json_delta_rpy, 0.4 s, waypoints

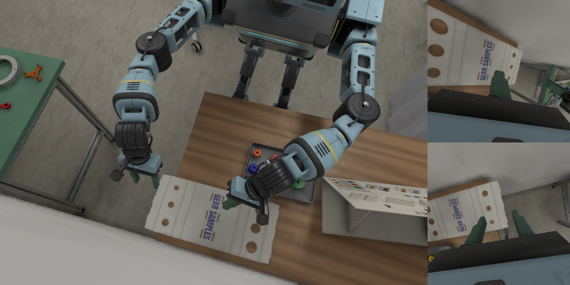R 766 -223 940, 34 8 -94, 6 -100 -7, 56. L 750 33 935, 38 -48 -79, 6 -84 54, 0. Base. Camera 887 71 1792, -34 -16 -93, -34 94 -3

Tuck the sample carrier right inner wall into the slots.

{"right": {"position": {"x": 0.9, "y": 0.4, "z": -87.0}, "rotation": {"roll": 0.0, "pitch": 0.5, "yaw": 0.0}}, "left": {"position": {"x": 0.7, "y": 0.0, "z": -86.9}, "rotation": {"roll": 0.0, "pitch": 0.6, "yaw": 0.0}}, "base": {"forward": 0.0, "left": 0.1, "turn_left": 0.0}}
